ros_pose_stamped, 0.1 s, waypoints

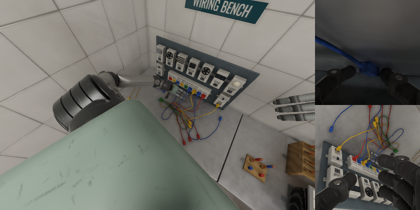R 503 -73 1298, 5 44 -89, -87 46 18, 27, tips 0 -23 145, 23 21 146, 0 21 146, -23 21 146. L 621 406 868, 69 -2 -73, -2 100 -4, 30, tips 0 25 145, 23 -103 129, 0 -23 147, -23 -99 132. Base. Camera 99 54 1571, 35 42 -84, 77 -64 0
right_pose: {position: {x: 0.5029, y: -0.0730, z: 1.2983}, orientation: {x: -0.484, y: 0.844, z: 0.185, w: 0.135}}
right_gripper: {position: 0.0268}
right_thumb: {thumb_x: 0.0000, thumb_y: -0.0231, thumb_z: 0.1448}
right_index: {index_x: 0.0230, index_y: 0.0215, index_z: 0.1463}
right_middle: {middle_x: 0.0000, middle_y: 0.0215, middle_z: 0.1463}
right_ring: {ring_x: -0.0230, ring_y: 0.0215, ring_z: 0.1463}
left_pose: {position: {x: 0.6211, y: 0.4062, z: 0.8676}, orientation: {x: -0.014, y: 0.929, z: -0.014, w: 0.369}}
left_gripper: {position: 0.0298}
left_thumb: {thumb_x: 0.0000, thumb_y: 0.0249, thumb_z: 0.1447}
left_index: {index_x: 0.0230, index_y: -0.1026, index_z: 0.1292}
left_middle: {middle_x: 0.0000, middle_y: -0.0226, middle_z: 0.1469}
left_ring: {ring_x: -0.0230, ring_y: -0.0990, ring_z: 0.1323}
base: {forward: 0.0000, left: 0.0000, turn_left: 0.000}

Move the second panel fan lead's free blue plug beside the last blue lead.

right_pose: {position: {x: 0.5031, y: -0.0727, z: 1.2982}, orientation: {x: -0.481, y: 0.846, z: 0.186, w: 0.136}}
right_gripper: {position: 0.0267}
right_thumb: {thumb_x: 0.0000, thumb_y: -0.0230, thumb_z: 0.1444}
right_index: {index_x: 0.0230, index_y: 0.0216, index_z: 0.1463}
right_middle: {middle_x: 0.0000, middle_y: 0.0216, middle_z: 0.1463}
right_ring: {ring_x: -0.0230, ring_y: 0.0216, ring_z: 0.1463}
left_pose: {position: {x: 0.6203, y: 0.4058, z: 0.8656}, orientation: {x: -0.012, y: 0.929, z: -0.016, w: 0.369}}
left_gripper: {position: 0.0160}
left_thumb: {thumb_x: 0.0000, thumb_y: 0.0187, thumb_z: 0.1448}
left_index: {index_x: 0.0230, index_y: -0.1027, index_z: 0.1295}
left_middle: {middle_x: 0.0000, middle_y: -0.0137, middle_z: 0.1469}
left_ring: {ring_x: -0.0230, ring_y: -0.1035, ring_z: 0.1279}
base: {forward: 0.0001, left: 0.0001, turn_left: 0.000}
